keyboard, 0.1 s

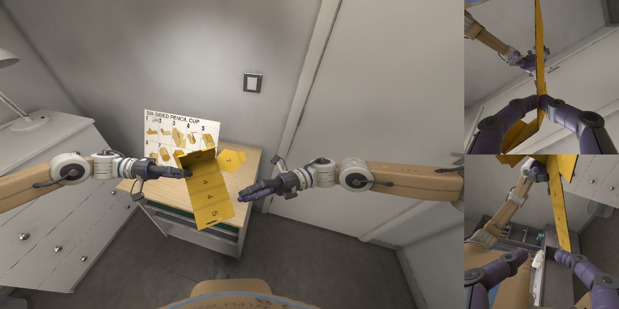R 31 357 213, -96 7 -28, -1 97 25, 30, tips 0 -24 145, 0 23 146. L -127 352 279, 99 8 -7, -5 89 46, 0, tips 0 3 145, 0 -8 146. Camera 659, 0 70 72, 100 0 0

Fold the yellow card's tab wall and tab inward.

R> a1 f8 s3 i3 q1 j1 L> a1 r1 s1 k1
